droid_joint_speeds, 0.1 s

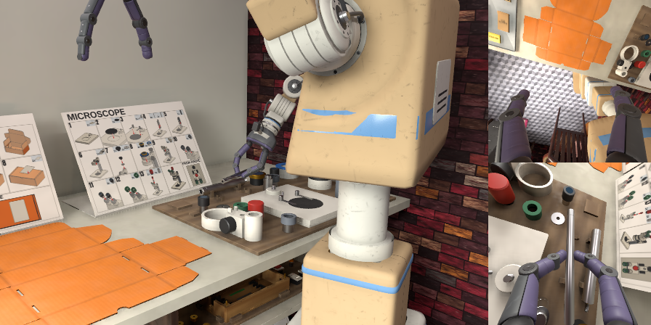R joints 66 62 -88 89 -39 16 118, 437 -301 85, 26 59 -77, 96 -12 24, 7, tips 0 -12 146, 0 12 146. L joints 159 24 -135 98 -78 57 -126, 350 289 439, 0 0 -100, 0 -100 0, 126, tips 0 75 146, 0 -74 147. Torso joints 534. Base. Camera -214 899 452, 46 -86 -24, -88 -48 1

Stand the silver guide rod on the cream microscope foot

[0.19, 0.23, -0.11, 0.36, -0.16, 0.10, -1.08, 1.00, 0.000, 0.000, 0.000, 0.000, 0.000, 0.000, 0.00, 0.00, 0.00, 0.00, 0.00, 0.00, 0.00, 0.00, 0.000, 0.000, 0.000, 0.000, 0.000, 0.000, 0.000, 0.000, 0.000, 0.00]
